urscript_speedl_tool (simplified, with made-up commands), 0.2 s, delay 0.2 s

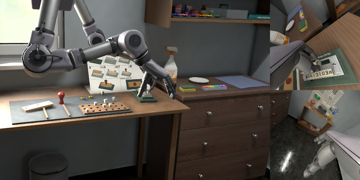R 96 341 1088, 0 100 0, 99 0 15, 96, tips 15 -12 123, 26 105 124, 5 106 125, -16 106 122, -40 102 103. L 113 554 1863, -21 98 -5, -83 -21 -51, 5, tips 16 -32 124, 22 -59 126, 5 -45 63, -12 -43 56, -28 -40 51. Base. Camera 1413, 2 29 96, 100 -6 0

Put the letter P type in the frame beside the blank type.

right: speedl(in_tool([0.000, 0.000, 0.000, 0.00, 0.00, 0.00]), a=5)
right: rq_move(0)
right: set_thumb([0.000, 0.000, 0.000])
right: set_index([0.000, 0.000, 0.000])
right: set_middle([0.000, 0.000, 0.000])
right: set_ring([0.000, 0.000, 0.000])
right: set_little([0.000, 0.000, 0.000])
left: speedl(in_tool([-0.001, -0.002, 0.011, 0.43, 0.12, 0.00]), a=5)
left: rq_move(255)
left: set_thumb([0.000, 0.000, 0.000])
left: set_index([0.000, 0.000, 0.000])
left: set_middle([0.000, 0.000, 0.000])
left: set_ring([0.000, 0.000, 0.000])
left: set_little([0.000, 0.000, 0.000])
set_base([0.000, 0.000, 0.00])
